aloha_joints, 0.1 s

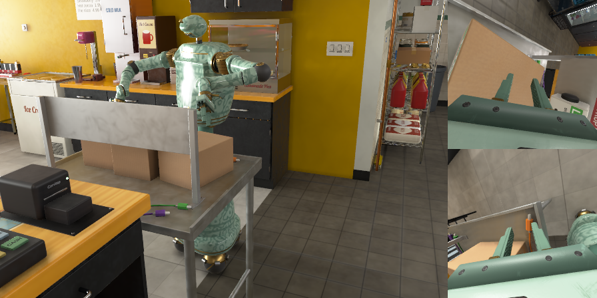R joints 71 61 -96 108 67 -66 -30, 474 -312 123, 41 0 -91, -86 -32 -39, 38. L joints 74 86 -88 134 70 -108 24, 378 469 260, 43 53 -73, 73 26 63, 38. Torso joints 494. Base. Camera 1542 1886 750, -63 -70 -33, -74 67 -2
[1.295, 1.504, -1.538, 2.333, 1.219, -1.880, 0.425, 0.34, 1.234, 1.065, -1.674, 1.880, 1.178, -1.152, -0.524, 0.35, 0.494, 0.000, 0.000, 0.000]

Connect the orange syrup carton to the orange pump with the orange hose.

[1.284, 1.506, -1.537, 2.352, 1.425, -2.017, 0.463, 0.34, 1.259, 1.000, -1.688, 1.830, 1.254, -1.245, -0.519, 0.35, 0.494, 0.000, 0.000, 0.000]
